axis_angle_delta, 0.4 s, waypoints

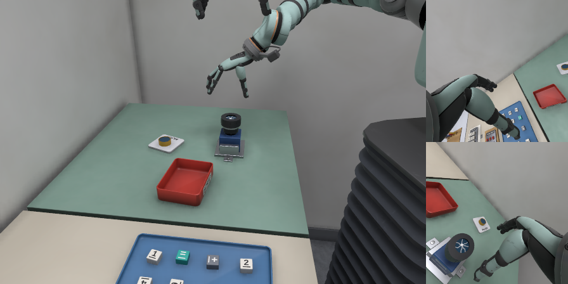R 415 -365 157, 9 0 -100, 97 -22 9, 81, tips 13 -10 103, 18 89 104, 3 90 105. L 463 -71 397, 0 0 -100, -100 0 0, 81, tips 13 10 103, 18 -89 104, 3 -90 105. Base. Camera 558 409 448, -11 -86 -49, -99 13 0

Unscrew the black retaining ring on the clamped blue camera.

right position: -0.4 4.1 -1.3; rotation: 0.06 1.00 0.00 5.3
left position: 0.0 0.0 0.0; rotation: 0.21 0.97 -0.10 0.1
base: 0.0 0.0 0.0
